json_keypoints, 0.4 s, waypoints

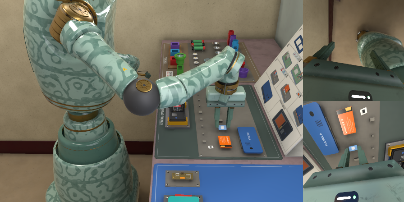R 528 -277 831, -1 -1 -100, -100 0 1, 25. L 169 309 570, -1 -1 -100, 1 -100 1, 110. Base. Camera 366 -1147 1433, -6 86 -51, 100 5 -4
{"right": {"points": [529.2, -276.5, 951.4, 550.2, -277.4, 831.2, 505.7, -277.3, 831.6]}, "left": {"points": [170.1, 309.5, 690.3, 170.1, 243.8, 570.7, 168.4, 373.8, 569.9]}, "base": [0.0, 0.0, 0.000]}

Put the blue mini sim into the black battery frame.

{"right": {"points": [528.3, -275.2, 948.0, 548.3, -276.1, 827.7, 505.8, -275.9, 828.2]}, "left": {"points": [170.1, 309.6, 690.2, 170.1, 243.9, 570.6, 168.5, 373.9, 569.9]}}
